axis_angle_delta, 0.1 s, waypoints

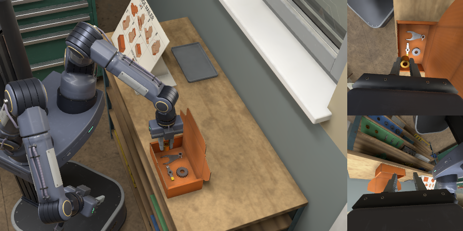R 410 -230 997, -2 71 -71, -100 0 2, 44. L 508 70 979, 5 -5 -100, 73 69 0, 23. Base. Camera 942 -772 2210, -29 60 -75, 88 47 3

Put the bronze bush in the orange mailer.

right position: 0.0 0.0 0.0; rotation: -0.55 -0.13 0.83 0.6
left position: 5.4 -3.9 -3.2; rotation: -0.20 -0.36 0.91 1.0; gripper: 0.0
base: 0.0 0.0 -0.1
